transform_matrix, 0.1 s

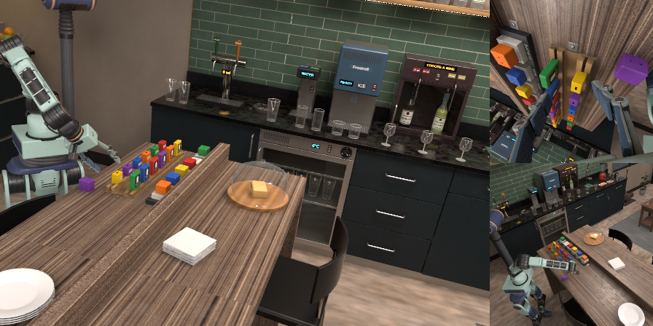R 513 101 128, -17 64 -75, -47 -72 -51, 74. Base. Camera 2030 -442 842, -73 57 -39, 57 81 12
matrix: 0.869 -0.467 -0.165 0.513 -0.268 -0.724 0.636 0.101 -0.417 -0.508 -0.754 0.128; gripper: 0.074
base: 0.000 0.000 0.000

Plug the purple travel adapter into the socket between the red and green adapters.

matrix: 0.719 -0.639 -0.275 0.492 -0.345 -0.670 0.657 0.073 -0.604 -0.378 -0.702 0.120
